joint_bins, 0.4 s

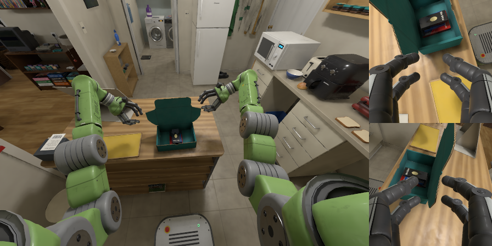R joints 17 48 45 5 114 -144 38, 646 -168 1099, -3 83 -55, 96 19 22, 36, tips 19 -26 147, 18 26 147, -18 26 147, -18 -26 147. L joints 16 30 74 1 93 -143 35, 610 206 1067, 2 -58 -82, -95 24 -19, 35, tips 18 26 147, 18 -25 147, -18 -26 146, -18 25 147. Torso joints 710. Base. Head -6 48. Camera 113 -8 1555, 66 -7 -75, -10 -99 0

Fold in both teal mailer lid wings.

125 146 94 142 146 137 178 73 128 128 128 128 128 128 128 128 128 128 128 128 127 190 53 128 138 139 172 72 128 128 128 128 128 128 128 128 128 128 128 128 124 128 128 128 128 128
